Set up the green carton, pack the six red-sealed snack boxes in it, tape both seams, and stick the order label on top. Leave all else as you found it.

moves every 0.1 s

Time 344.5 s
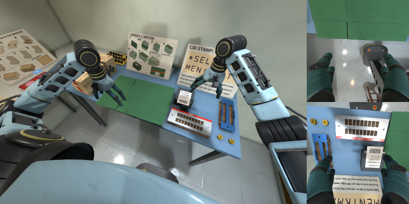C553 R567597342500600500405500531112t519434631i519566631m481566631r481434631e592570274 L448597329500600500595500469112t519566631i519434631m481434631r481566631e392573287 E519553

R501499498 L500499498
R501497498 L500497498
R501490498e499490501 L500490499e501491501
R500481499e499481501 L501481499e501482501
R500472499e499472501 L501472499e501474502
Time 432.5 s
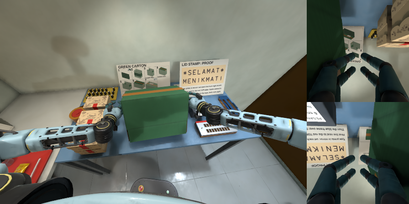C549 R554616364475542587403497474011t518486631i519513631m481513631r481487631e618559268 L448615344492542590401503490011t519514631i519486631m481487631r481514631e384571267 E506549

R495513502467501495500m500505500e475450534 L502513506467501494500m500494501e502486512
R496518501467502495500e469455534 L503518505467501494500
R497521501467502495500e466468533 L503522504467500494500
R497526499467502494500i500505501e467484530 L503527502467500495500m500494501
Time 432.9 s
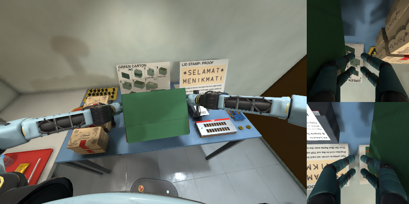C549 R554623364479571567403493477012t518486631i519514631m481514631r481487631e610545277 L447622346497572569401506489012t519514631i519486631m481486631r481514631e384567270 E506549

R497529498467502494500e469505528 L503530501468501495500i500497500
R496534496467501495500m500503501e469520527 L503534499468501495500
R496538494467501496500e467529526 L503537498468501495500
R496540493470501497500e463531525 L504539497470501495500
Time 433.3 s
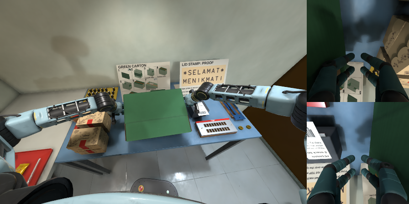C549 R555634363486592537402493481013t518486631i519515631m481516631r481487631e600549285 L447634346502592539401507488012t519514631i519485631m481484632r481514631e388569276 E506549

R496540492473501497500m500501500 L504539497473501495500i500498500m500497500
R496536492479501497500i500502500 L504536496479500496500
R496531493484501498500 L503530496485500498500i500498500m500498500
R501520495m500501500 L498519496491500499500i500498500
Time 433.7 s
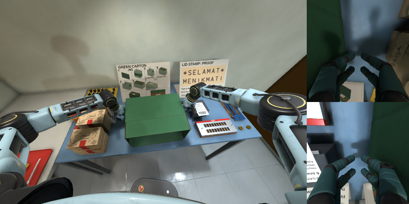C549 R555647360489599511402491484012t518486631i519514631m481515631r481487631e590559291 L448647344507599514401509486012t519514631i519486631m481485631r481514631e394573281 E506549

R507509497497500499500m500501500 L494509496497500500500m500498500
R511500498504500500500 L490500495504500501500
R513494498511500500500i500500501m500499500 L489494494510500502500i500501500m500501500
R511489496519501502500i500498500 L491489492518500503500m500503500
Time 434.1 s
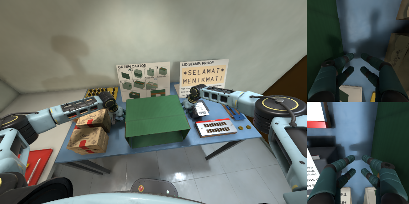C549 R557649360489599512402491484015t518486631i519517631m481516631r481487631e591560290 L445649343507599515401509486014t519514631i519484631m481483631r481514631e393573279 E506549

R509486493525500503500m500498500 L494486491525500504500i500502500
R507484490529500504500i500498499 L497484490530500504500
R505483489531500505500e540491469 L498483489531500504500
R503483489532500506500e538505466 L499483489532500504500
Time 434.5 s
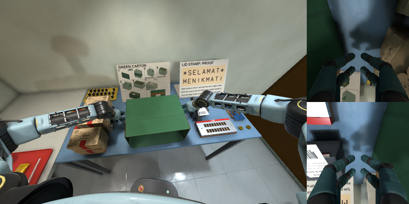C549 R560645359486590541402493482012t518486631i519514631m481514631r481487631e604554283 L443644341501590543401507489012t519514631i519486631m481486631r481514631e386570271 E506549

R502484490532499506500e536521462 L499484489532500504500
R502485490532499506500 L500485490533500504500
R502486491533499505500 L501485491533501504500
R503486491533500505500 L501487491533501504500
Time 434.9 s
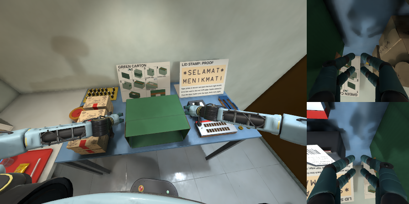C549 R560639357480569569403493479012t518486631i519514631m481514631r481487631e616562270 L442639339497569572401506491012t519514631i519486631m481486631r481514631e383571265 E506549

R504487492534501504500 L502488491533500505500
R504489492534501504500 L503490490533500504500
R503490492534501504500 L503491491533500504500
R502491491534501505500e496535477 L503492491533500504500
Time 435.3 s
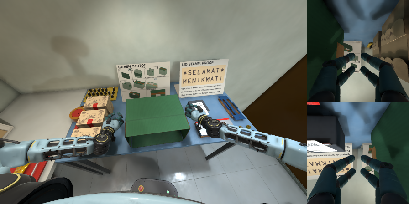C549 R561635355478539589403497477012t518486631i519514631m481514631r481487631e619575258 L443634337495538592400503493012t519514631i519486631m481486631r481514631e383576262 E506549

R501492491534500505500 L503492491533500505500e514527503
R500492491534500505500 L503493491533500505500e517527505
R499493491532500505500 L503493492532500505500
R499494493524500503500 L502495494523500503500
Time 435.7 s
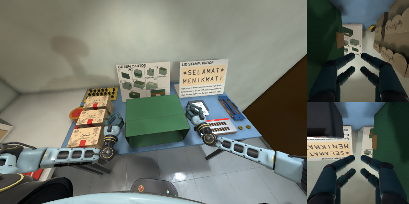C549 R561631353477503597403499477012t518486631i519514631m481514631r481487631e616584254 L444631335494503600400500494012t519514631i519486631m481486631r481514631e388584263 E506549

R499497495514500502500
hold
hold
hold
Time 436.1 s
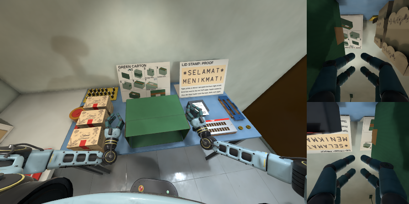C549 R560630351476491597403500476012t518486631i519514631m481514631r481487631e614587254 L444630334494492599400499494012t519514631i519486631m481486631r481514631e390587263 E506549

hold
R495500499 L505500500
R490500498 L511499501
R485499497 L515499501
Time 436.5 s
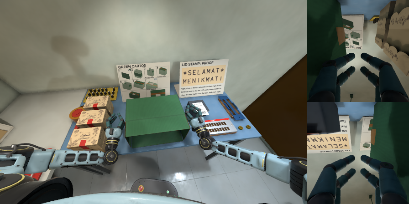C549 R559630351477491597403500476012t518486631i519514631m481514631r481487631e614588255 L446630334494492599400499494012t519514631i519486631m481486631r481514631e391588264 E506549

R485499497 L516499501
R488499497 L512500500
R493498498499500500500 L506498500
R495490500495500499500i500503501 L504490501495500499500m500498500
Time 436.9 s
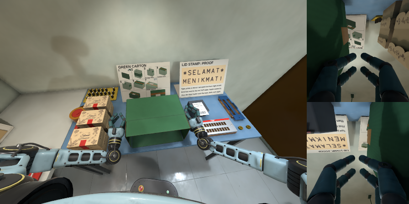C549 R556630351476492597403501476008t518486631i519510630m481512631r481487631e613589255 L449630335494492600400499494009t519514631i519489630m481490631r481514631e392590265 E506549

R496481502489501499500m500502500 L502481503489499499500i500497501m500496500
R496475503481501498500i500506501m500503500 L502475504482499498500i500496501
R496474503476501497500i500506501 L502474504476499497500i500495501m500494501
R496477503471500497500i500507501m500504500 L502477504472499496500m500493501
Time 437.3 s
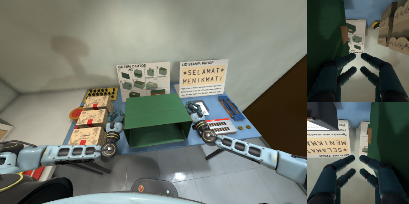C549 R556624353478512597403500477009t518486631i519511631m481512630r481487631e618583253 L449624336494513599400500494010t519514631i519487631m481489630r481514631e388583264 E506549

R495481503469500497500m500504501 L502481504469499495500m500493501
R494485503468500497500i500506501m500505501 L502485504468500495500m500493501
R494489502468499496500i500506501e503462523 L502489503468500495500i500497500
R494494500467499496500e500461526 L503494501468500495500m500493501
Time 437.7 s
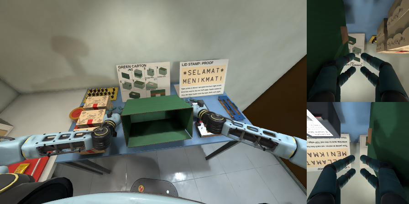C549 R556620354478546586403496478011t518486631i519513631m481513631r481487631e621571257 L449620338495547588400504493011t519514631i519486631m481487631r481514631e383573263 E506549

R495499499467500496500i500506501 L503498500468500495500
R496503498466500496500i500506501 L504503499468500496500
R496507497466500496500m500504501 L503507498467500496500
R496511496466500496500 L504512497467499496500i500497501m500494501
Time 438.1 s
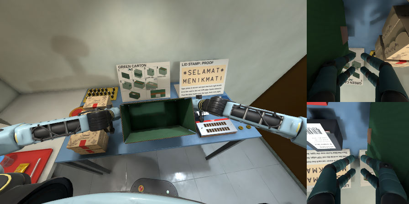C549 R556623353481575564402493479012t518486631i519514631m481514631r481487631e619561265 L449622337499575566401506491012t519514631i519486631m481486631r481514631e382568266 E506549

R496516495467501495500 L504516496467499495500m500494501e509497520
R497520494467501495500 L504520494468499495500e511502520
R496523493468500495500m500502500 L504523493468500496500e513505521
R497526492470500496500 L504526492470500496500
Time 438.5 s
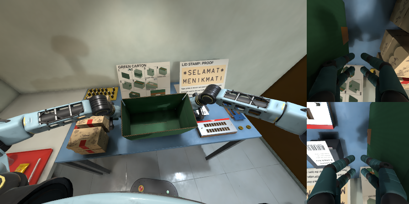C549 R556630351486593533402492482012t518486631i519514631m481515631r481487631e612558275 L449630335503593535401508488012t519514631i519485631m481485631r481514631e385568271 E506549

R497527492473500496500 L504527493473500496500i500498500
R497527492478501497500 L504527493478500497500
R497525493484501497500m500501500 L503525494484500498500
R501517495490500498500 L499517494490500500500i500498500m500496501
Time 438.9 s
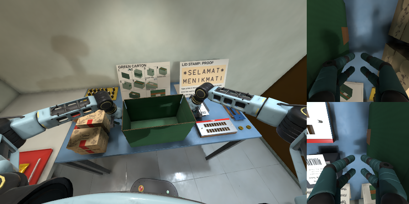C549 R556639349488599510402490484012t518486631i519514631m481515631r481487631e604561282 L449639333508599512401509486012t519514631i519486631m481485631r481514631e389571275 E506549

R505508497 L495509495i500498500
R510502499 L491502496
R512500500i500502500m500499500 L489500497i500500501m500498500
R510500500500501499500i500498500 L491499498i500502500m500503499
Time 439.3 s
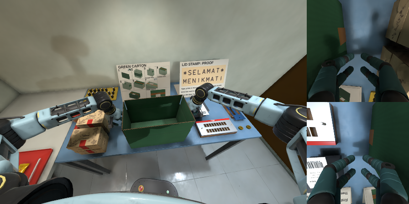C549 R559641349489599507402491484016t518486631i519518632m481515631r481487631e603562283 L447641332507599510401508486013t519514631i519484632m481482632r481514631e388572275 E506549

Ri500496499 L495500498500500500500m500504499
L498500499
hold
Ri500498500 L500499499
R500499499
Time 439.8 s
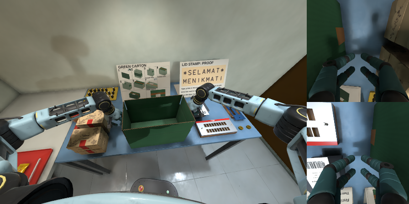C549 R560641349490599507402491485012t518486631i519515631m481514631r481487631e603562282 L446641332507599510401508486012t519514631i519486631m481485631r481514631e388571274 E506549

R502486496 L499485495
R505462491 L498461489
R509439485e521471485 L495440484
R511427481501498499500 L494428481500498500500
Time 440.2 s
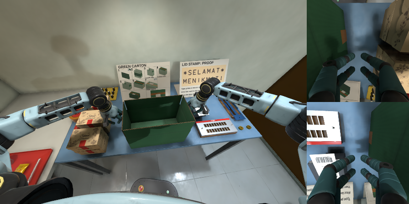C549 R561628346490599508402491484012t518486631i519514631m481514631r481487631e607558280 L445628328507599510401509486012t519514631i519486631m481486631r481514631e385567272 E506549

R513427481502495498500t500497500i500503500m500502500r500497500 L490432482499495500500t500503500i500497500m500498500r500503500
R513432483503491496500 L486441486498489500500
R515440485505485493500t500491500i500510500m500509500r500490500 L479455492498482500500t500511500i500489500m500490500r500511500
R516449487508479489500i500508500 L473469498497475500500
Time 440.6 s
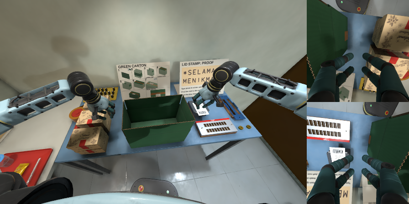C549 R566606341494599512404497473022t518481631i519519631m481518631r481482631e614548273 L440609325506599510404509472024t519520631i519480631m481481631r481519631e381560267 E506549

R517457488511473486500t500490500i500511500m500511500r500489500 L467482502497468500500t500510500i500490500m500489500r500510500
R518462489513469484500t500490500i500510500m500511500r500489500 L463492505496463500500t500511500i500488500m500488500r500512500
R519466490514466483500t500490500i500510500m500510500r500490500e514487476 L460497508496460500500m500490500
R520468491515465482500t500488500i500512500m500513500r500488500 L459500509496458500500t500514500i500485500m500485500r500515500
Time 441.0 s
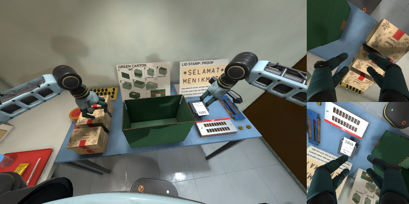C549 R572594339504596527420519443045t518469631i519530631m481530631r481470631e619544266 L428606327503600507424507436047t519532631i519469632m481469631r481531631e379557263 E506549

R520469491515465482500 L459501510497458500500t500508500i500491500m500491500r500509500
R520469491515465482500t500487500i500514500m500514500r500486500 L459502510497458500500t500516500i500483500m500483500r500517500
R520469491515465482500t500492500i500509500m500509500r500491500 L459501510497458500500t500507500i500492500m500491500r500509500
R520469491516465482500t500486500i500515500m500515500r500485500 L459501509497458500500t500517500i500482500m500482500r500518500
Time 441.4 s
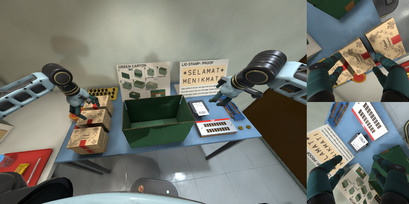C549 R579584337508588547454545423070t518456631i519543632m481543632r481457631e624543255 L414607330501600504463504407075t519546631i519455632m481454632r481546631e378556260 E506549

R521469490516466483500t500492500i500509500m500509500r500491500 L459501509497458500500t500508499i500491499m500491499r500509499
R521469490515466483500t500485500i500516500m500516500r500484500 L459501509497458500500t500517499i500481499m500482499r500518499
R517474492513471485500 L466501508497465500500t500511500m500486499r500514499
R511484495i500509499m500509499 L479500505498478501500t500509500r500511500
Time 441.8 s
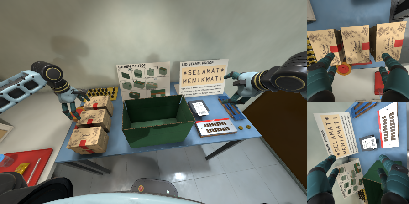C549 R585574335503578563493563423101t518441631i519558632m481558632r481442632e629546241 L401608333501600500507500400110t519563631i519437631m481437631r481563631e378556260 E506549

Lt499504500m500495500
R502498499501498499500 L498500500
R500500499
hold
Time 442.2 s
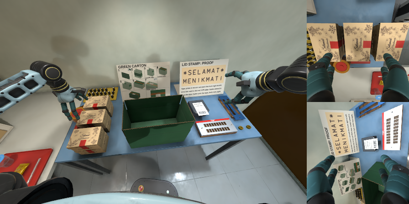C549 R586573334502577564498564424104t518440631i519560631m481560631r481440631e629547238 L400608334500600500511500401112t518566631i519434631m481434631r481566631e378556260 E506549

L500502498
L500516498
L500532499
L500543499
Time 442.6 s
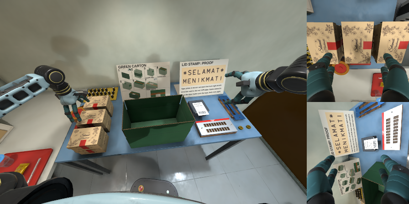C549 R586573335502577564497564424104t518440631i519560631m481560631r481440631e629547239 L400614334499600499511499401112t518566631i519434631m481434631r481566631e378557261 E506549

L499545499
L499539499
L500533499501499500500e501504502
L500528499
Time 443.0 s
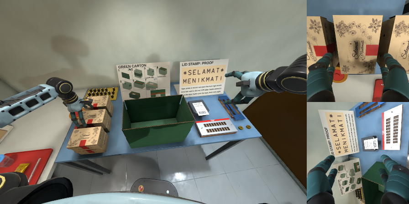C549 R586573334502577564497564423104t518440631i519560631m481560631r481440631e629547238 L400627334500600499512499401112t518566631i519434631m481434631r481566631e379559261 E506549

L500523499
L500516499
hold
hold
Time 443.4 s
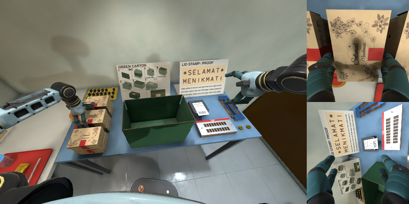C549 R586573334502577564497564423104t518440631i519560631m481560631r481440631e629547238 L400633334500600500512500401112t518566631i519434631m481434631r481566631e379560262 E506549

Lt500495500i500506500m500505500r500495500
hold
Lt500495500
Lt500496500i500504500m500504500r500496500
L500500499t500497501i500505501m500505501r500495501
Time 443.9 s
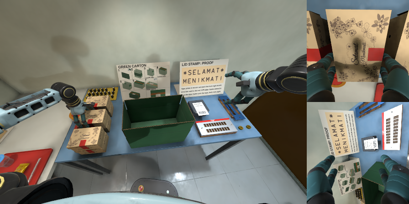C549 R586573334502577564497564423104t518440631i519560631m481560631r481440631e629547238 L400633334499600500512500401103t518560631i519440631m481439631r481561631e379560262 E506549

Lt500490502i500516503m500515503r500485503
Lt500498501i500504501m500503501r500497501
Lt500491501i500515502m500513502r500486502
Lt500483502i500527502m500526502r500474502
Lt500478501i500534500m500533501r500467501
hold
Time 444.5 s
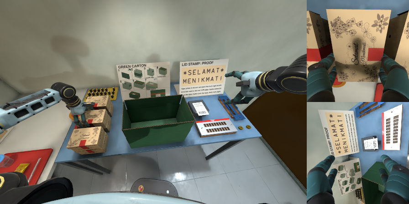C549 R586573334502577564497564423104t518440631i519560631m481560631r481440631e629547239 L400633334499600500512500401092t518554632i519446632m481445633r481554632e379560262 E506549

hold
L501500499
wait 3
L501486499500501499500
L503471499501501499500
L507449499504503500500
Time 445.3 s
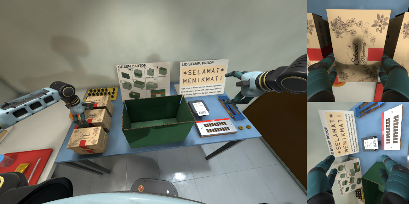C549 R586573334502577564497564423104t518440631i519560631m481560631r481440631e629547238 L400630334500600500511500401092t518554632i519446632m481445633r481554632e379559261 E506549

L514434498507505500500
L524427497509510499500
L533427498509515497500
L544433498507522496500
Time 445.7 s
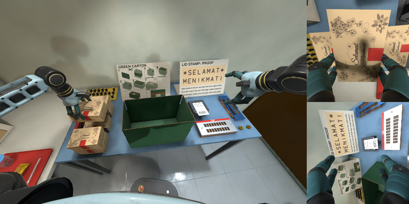C549 R586573334502577564497564424104t518440631i519560631m481560631r481440631e629547239 L406608334501600509502509400092t518554632i519446632m481445633r481554632e377554258 E506549

L554439499506528495500
L562445499505532494500
L566450499504534494500e513503534
L570457499503534495500e519504542
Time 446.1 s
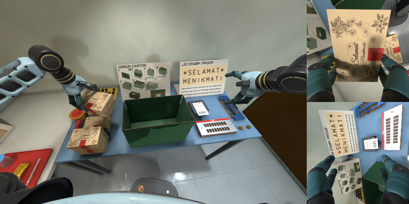C549 R586573334502577564497564423104t518440631i519560631m481560631r481440631e629547238 L425590334510599513470516406092t518554632i519446632m481445633r481554632e380555264 E506549

L573465499503534496500e526504549
L578475499502532498500e533506553
L580483499501531500500e540505555
L583490499501529502500e547502555
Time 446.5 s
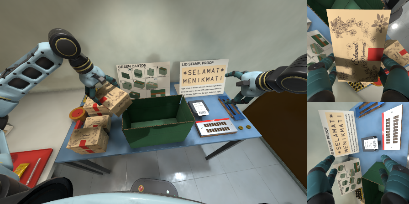C549 R586573334502577564497564423104t518440631i519560631m481560631r481440631e629547238 L450581335516598511438518423092t518554632i519446632m481445633r481554632e389556281 E506549

L584495499501528503500
L585498499501528503500e558492548
L584498498501528503500e561487542
L584499499501527503500
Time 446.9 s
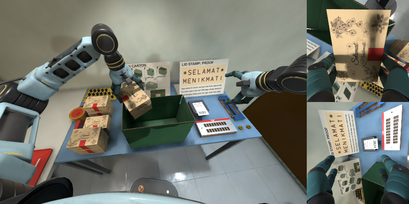C549 R586573334502577564497564423104t518440631i519560631m481560631r481440631e629547238 L477579335515599506416515447092t518554632i519446632m481445633r481554632e407554298 E506549

L583499499501526503500
L582500500500524504500
L579500501500521505500
L574502503500514506500
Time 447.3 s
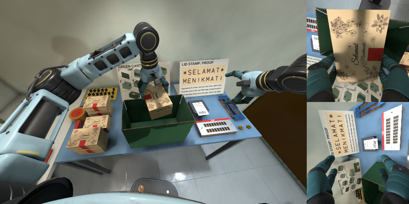C549 R586573334502577564497564423104t518440631i519560631m481560631r481440631e629547238 L504580336510599501404510473092t518554632i519446632m481445633r481554632e432550307 E506549

L567504504500508508500
L553512504500503507500
L538520504500501506500
L521533502e527507496
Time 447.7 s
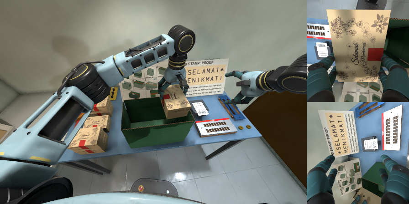C549 R585573334502577564497564423104t518440631i519560631m481560631r481440631e628547238 L523583337501600499402501480092t518554632i519446632m481445633r481554632e455547307 E506549

L508544502
L501555501
L498563500
L498568499
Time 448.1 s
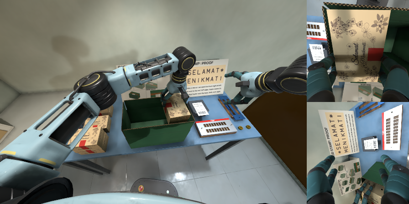C549 R585574334502577564497564423104t518440631i519560631m481560631r481440631e629547238 L527600338500600500402500480092t518554632i519446632m481445633r481554632e457555306 E506549

L498570499500500500500
L498570499
L497569499
L497566498
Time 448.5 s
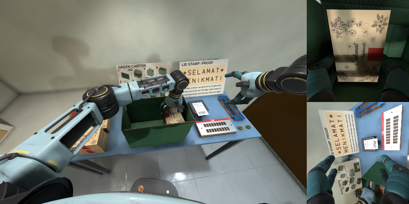C549 R585574334502577564497564423104t518440631i519560631m481560631r481440631e628547238 L526624338499600500402499480092t518554632i519446632m481445633r481554632e457566305 E506549

L497561498
L497552499
R499499499 L497543499
L498533499
